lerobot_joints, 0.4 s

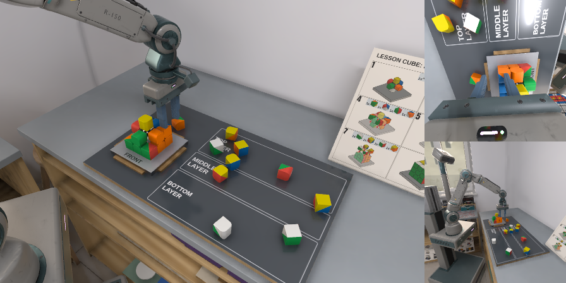R joints -55 24 -33 104 15 57 73, 481 231 878, 0 0 -100, -84 -54 0, 38. Torso joints 377. Camera 325 -405 1351, 31 70 -65, 92 -40 1
{"j1.pos": -55.0, "j2.pos": 24.1, "j3.pos": -33.4, "j4.pos": 103.7, "j5.pos": 15.4, "j6.pos": 56.8, "j7.pos": 72.7, "grip.pos": 35, "t1.pos": 377.3}

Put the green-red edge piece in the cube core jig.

{"j1.pos": -50.5, "j2.pos": 28.4, "j3.pos": -39.7, "j4.pos": 97.3, "j5.pos": 20.0, "j6.pos": 61.1, "j7.pos": 82.4, "grip.pos": 35, "t1.pos": 376.2}
